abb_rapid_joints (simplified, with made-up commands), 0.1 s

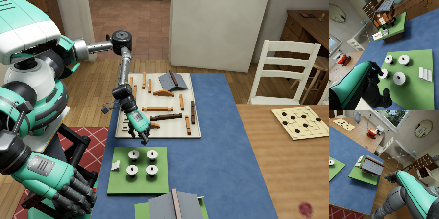R joints -2 86 54 105 90 -100 12, 378 -461 401, 0 0 -100, 100 0 0, 96, tips 15 -12 123, 21 106 124, 4 106 125, -13 107 122, -28 104 102. L joints 96 39 -101 120 55 -55 58, 434 -14 108, 0 -3 -100, -81 59 -2, 24, tips 17 -20 107, 16 -74 108, 6 -44 74, -10 -41 66, -21 -39 59. Torso joints 288. Base. Camera 621 -741 915, -8 76 -64, 99 13 3
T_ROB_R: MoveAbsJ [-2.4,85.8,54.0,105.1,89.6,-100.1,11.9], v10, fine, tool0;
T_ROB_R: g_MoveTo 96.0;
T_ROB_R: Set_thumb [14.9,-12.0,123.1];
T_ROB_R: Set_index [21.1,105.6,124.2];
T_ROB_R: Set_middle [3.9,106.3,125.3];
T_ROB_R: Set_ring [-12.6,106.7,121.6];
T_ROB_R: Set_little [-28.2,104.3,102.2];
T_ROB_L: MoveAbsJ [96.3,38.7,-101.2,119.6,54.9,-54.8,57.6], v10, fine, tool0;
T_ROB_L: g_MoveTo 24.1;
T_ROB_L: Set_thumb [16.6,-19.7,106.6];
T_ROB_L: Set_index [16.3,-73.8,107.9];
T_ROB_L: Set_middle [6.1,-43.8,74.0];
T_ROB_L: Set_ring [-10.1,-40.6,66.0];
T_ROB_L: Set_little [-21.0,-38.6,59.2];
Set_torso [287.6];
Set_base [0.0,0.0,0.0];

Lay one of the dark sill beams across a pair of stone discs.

T_ROB_L: MoveAbsJ [96.3,38.9,-101.3,119.6,55.0,-54.8,57.4], v20, fine, tool0;
T_ROB_L: g_MoveTo 15.4;
T_ROB_L: Set_thumb [16.6,-25.7,106.6];
T_ROB_L: Set_index [16.3,-71.8,107.9];
T_ROB_L: Set_middle [6.1,-43.9,74.2];
T_ROB_L: Set_ring [-10.1,-40.6,66.3];
T_ROB_L: Set_little [-20.6,-38.7,59.3];
Set_base [0.1,-0.2,0.0];
